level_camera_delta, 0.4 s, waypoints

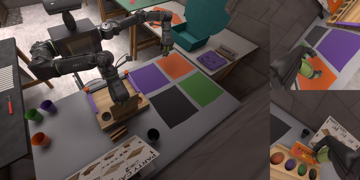R -44 527 287, 5 100 -2, 49 -4 -87, 1, tips 15 38 125, 21 53 126, 6 54 125, -10 43 56, -22 42 51. L 214 581 731, 0 100 0, -21 0 98, 56, tips 15 -11 125, 24 -82 125, 6 -82 125, -10 -41 66, -21 -39 60. Base. Camera 725, 1 83 56, 100 -1 0

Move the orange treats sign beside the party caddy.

R502502498500500500499t504522492i499486495m499491496r500499500l501500500 L500500499500500500499t500500500i500500500m500500500r500500500l500500500 B500500500
